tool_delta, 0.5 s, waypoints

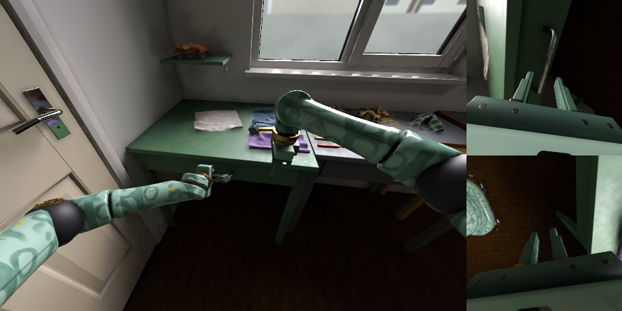R 133 361 389, -3 100 8, 11 -7 99, 22. L -94 495 488, 11 60 80, -7 80 -59, 39. Base. Head 8 38. Camera 1212, 0 62 79, 100 0 0

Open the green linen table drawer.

R500500501 L501507532514500500499
